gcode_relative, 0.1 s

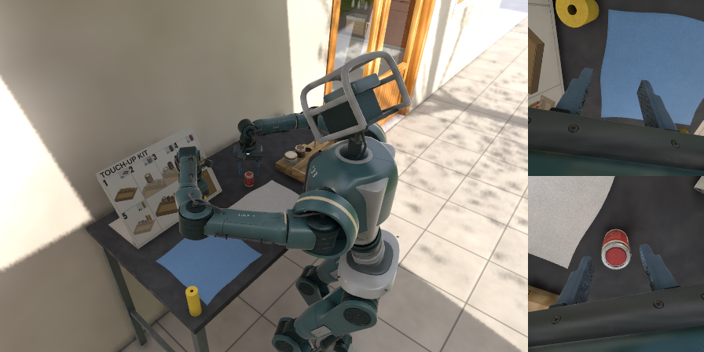R 483 -239 69, 0 0 -100, 92 39 0, 57. L 520 98 140, 0 0 -100, -92 40 0, 57. Base. Camera -103 901 1014, 33 -73 -60, -91 -41 -1

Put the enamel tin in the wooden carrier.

T1 G91 G1 X0.8 Y0.0 Z-6.1
